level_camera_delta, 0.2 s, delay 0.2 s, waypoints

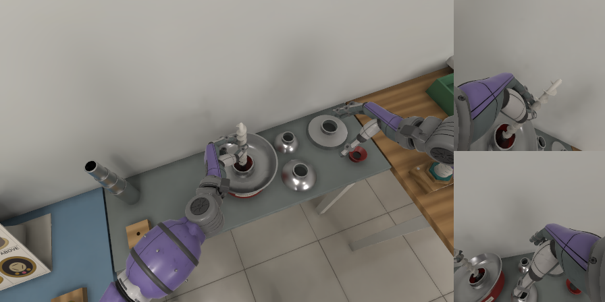R 238 556 334, -65 76 4, 6 0 100, 96, tips 15 -12 123, 21 106 124, 4 106 125, -13 107 122. L -11 590 328, 71 36 60, 65 -1 -76, 8, tips 15 -34 125, 24 -57 126, 6 -57 125, -10 -41 59. Base. Camera 825, -7 88 46, 100 8 0

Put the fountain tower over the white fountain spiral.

L500500500500500500519t500510500i500488500m500489500r500501504 B500500500
